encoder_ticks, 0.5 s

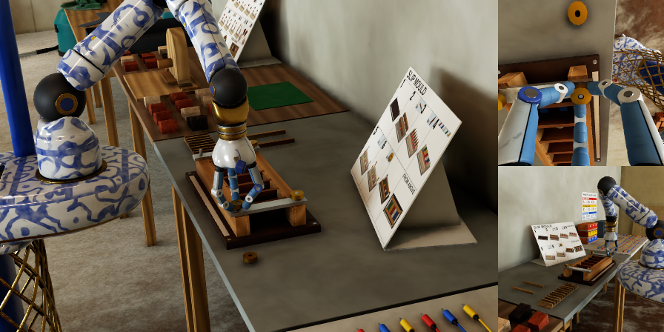R joints -20 48 -66 117 56 55 132, 410 -205 948, 0 0 -100, -88 48 0, 22, tips 0 -18 145, 16 9 145, -19 9 146. Torso joints 594. Base. Camera 257 -1726 1638, 11 92 -37, 99 -15 -7
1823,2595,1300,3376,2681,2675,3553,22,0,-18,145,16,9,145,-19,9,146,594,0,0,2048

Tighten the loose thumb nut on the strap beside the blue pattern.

1851,2552,1349,3376,2631,2636,3321,31,0,-24,145,21,12,145,-23,12,146,594,0,0,2048
